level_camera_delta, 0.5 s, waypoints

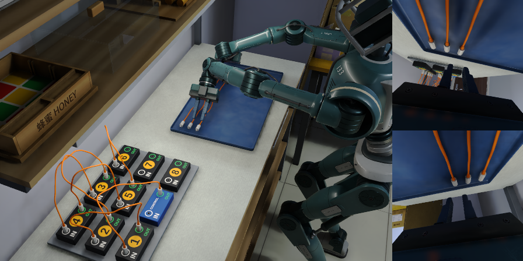R 166 997 1667, 26 64 72, -94 1 33, 24. L 7 998 1244, -26 65 -72, 94 0 -34, 24. Base. Camera 1882, 0 65 76, 100 0 0

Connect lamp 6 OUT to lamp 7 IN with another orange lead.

R499546498 L500546504500501500500
